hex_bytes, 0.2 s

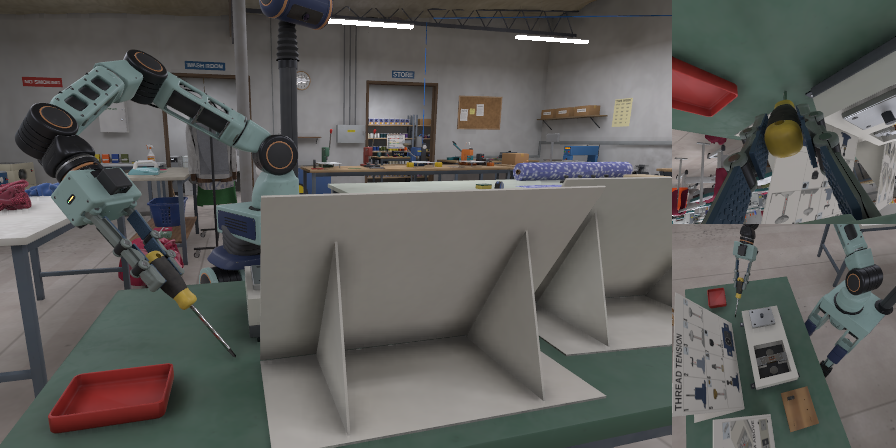R -266 194 594, 65 74 -19, 28 0 96, 31. Base. Camera 318, 0 20 98, 100 0 0

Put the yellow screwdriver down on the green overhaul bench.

95380D83E800800800FFA800800800
